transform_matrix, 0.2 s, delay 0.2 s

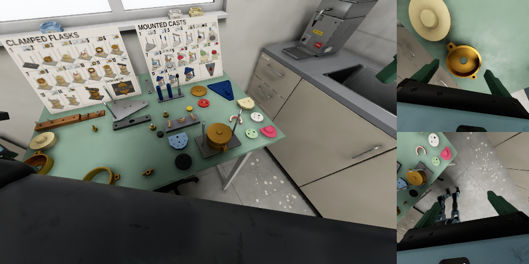R 395 -308 1233, 0 0 -100, 0 -100 0, 110. L 259 603 938, 1 1 -100, -31 -95 -1, 106. Base. Head 8 54. Camera 168 10 1342, 58 8 -81, 14 -99 0
right matrix: 1.000 0.000 0.001 0.395 0.000 -1.000 0.001 -0.308 0.001 -0.001 -1.000 1.233; gripper: 0.110
left matrix: 0.952 -0.306 0.006 0.259 -0.306 -0.952 0.012 0.603 0.001 -0.013 -1.000 0.938; gripper: 0.106
base: 0.000 0.000 0.000
head: 0.141 0.941

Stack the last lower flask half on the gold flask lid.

left matrix: 0.949 -0.315 -0.002 0.260 -0.315 -0.949 0.002 0.603 -0.003 -0.002 -1.000 0.904
head: 0.138 0.940
